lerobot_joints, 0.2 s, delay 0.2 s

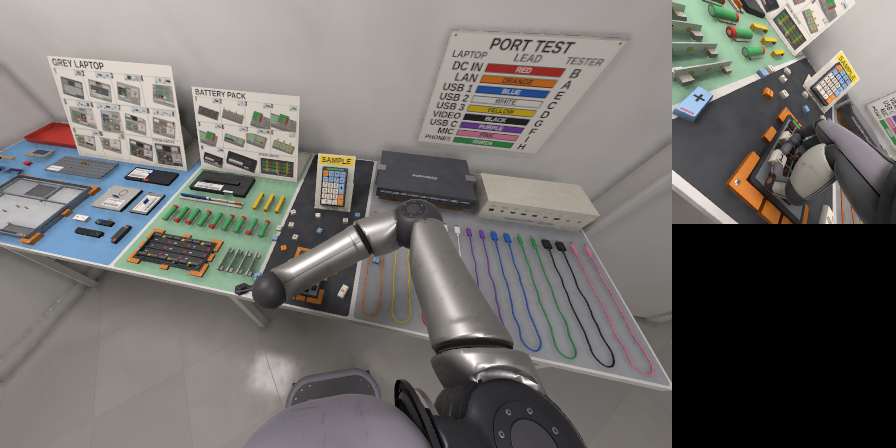R joints 87 11 70 114 -131 -96 130, 399 64 21, 0 0 -100, 93 -37 0, 7, tips 15 25 90, 15 51 92, 5 37 56, -8 35 50. Torso joints 742. Base. Head -8 52. Camera 125 -11 608, 61 -9 -79, -14 -99 0
{"j1.pos": 87.0, "j2.pos": 11.1, "j3.pos": 69.9, "j4.pos": 114.0, "j5.pos": -130.7, "j6.pos": -96.1, "j7.pos": 129.7, "grip.pos": 8, "thumb_x.pos": 14.6, "thumb_y.pos": 24.9, "thumb_z.pos": 90.4, "index_x.pos": 15.3, "index_y.pos": 51.0, "index_z.pos": 91.9, "middle_x.pos": 5.3, "middle_y.pos": 37.5, "middle_z.pos": 56.1, "ring_x.pos": -8.2, "ring_y.pos": 34.8, "ring_z.pos": 50.0, "t1.pos": 742.3, "forward.pos": 0.0, "left.pos": 0.0, "turn_left.pos": 0.0, "pan.pos": -8.0, "tilt.pos": 52.1}

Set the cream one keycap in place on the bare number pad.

{"j1.pos": 87.4, "j2.pos": 13.0, "j3.pos": 71.9, "j4.pos": 114.1, "j5.pos": -127.4, "j6.pos": -94.2, "j7.pos": 127.2, "grip.pos": 11, "thumb_x.pos": 14.7, "thumb_y.pos": 22.8, "thumb_z.pos": 90.4, "index_x.pos": 15.0, "index_y.pos": 52.6, "index_z.pos": 91.8, "middle_x.pos": 5.3, "middle_y.pos": 37.5, "middle_z.pos": 56.0, "ring_x.pos": -8.1, "ring_y.pos": 34.8, "ring_z.pos": 49.9, "t1.pos": 742.3, "forward.pos": -0.1, "left.pos": 0.0, "turn_left.pos": 0.0, "pan.pos": -8.0, "tilt.pos": 52.0}
